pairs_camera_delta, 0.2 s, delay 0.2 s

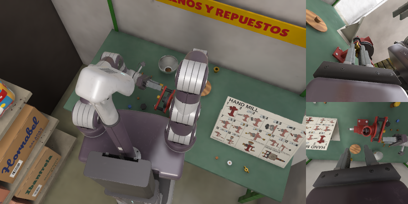R 182 -77 1268, 4 40 91, -98 -15 11, 43. L 38 -80 1518, 91 36 -20, -31 27 -91, 17. Base. Camera 1515, -4 -41 -91

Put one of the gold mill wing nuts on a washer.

R: position x=+0 y=+0 z=+0 rotation rx=+0.0 ry=+0.1 rz=+0.0 | L: position x=+0 y=+0 z=-1 rotation rx=+20.1 ry=+8.0 rz=-4.4 grip=+29 | base forward=+0 left=+0 turn_left=+0.0
